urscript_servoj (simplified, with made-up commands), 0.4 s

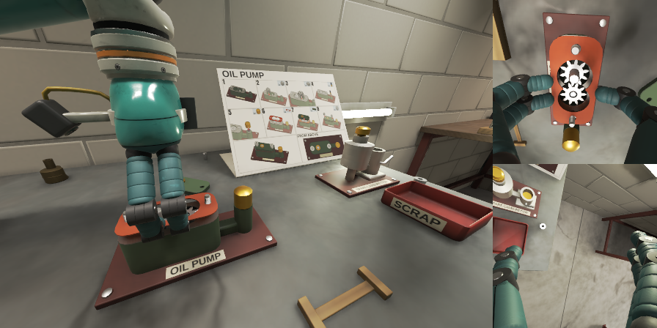R joints 61 97 -11 118 -99 96 -92, 474 -409 1134, 53 -20 -82, 52 -70 50, 126, tips 0 -75 146, 12 74 147, -12 74 147. L joints 83 48 -61 124 -99 98 111, 365 90 886, -1 1 -100, 94 35 0, 44, tips 0 31 130, 12 -31 131, -12 -31 131. Torso joints 445. Base. Camera 198 -1 1021, 92 -1 -39, -2 -100 0
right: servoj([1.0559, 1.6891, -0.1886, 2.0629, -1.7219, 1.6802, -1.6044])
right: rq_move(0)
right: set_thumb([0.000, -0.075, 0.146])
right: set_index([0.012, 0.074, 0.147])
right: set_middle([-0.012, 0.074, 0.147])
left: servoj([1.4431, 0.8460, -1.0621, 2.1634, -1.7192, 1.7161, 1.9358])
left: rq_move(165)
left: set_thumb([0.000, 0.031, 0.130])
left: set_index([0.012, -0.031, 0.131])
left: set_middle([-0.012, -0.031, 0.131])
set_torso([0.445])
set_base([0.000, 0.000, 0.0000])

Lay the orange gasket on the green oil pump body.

right: servoj([1.0616, 1.6856, -0.1912, 2.0599, -1.7239, 1.6834, -1.6062])
left: servoj([1.4299, 0.8414, -1.0736, 2.1572, -1.7415, 1.7061, 1.9295])
left: rq_move(197)
left: set_thumb([0.000, 0.026, 0.129])
left: set_index([0.012, -0.027, 0.131])
left: set_middle([-0.012, -0.027, 0.130])
